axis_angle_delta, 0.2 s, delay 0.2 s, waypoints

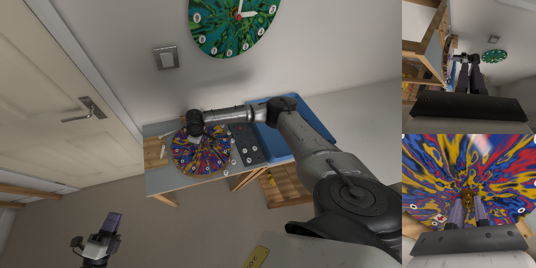R 461 -268 45, -8 -4 -100, -46 89 0, 22. L 419 163 118, 57 -82 2, -1 1 100, 8. Base. Head -43 59. Camera 209 -46 693, 37 -35 -86, -69 -73 0

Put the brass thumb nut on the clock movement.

right position: 0.0 0.0 -0.2; rotation: 0.31 -0.95 -0.08 0.1; gripper: 1.9
left position: -0.1 0.1 0.0; gripper: 0.9
base: -0.1 0.0 0.0
head: -0.1 0.0
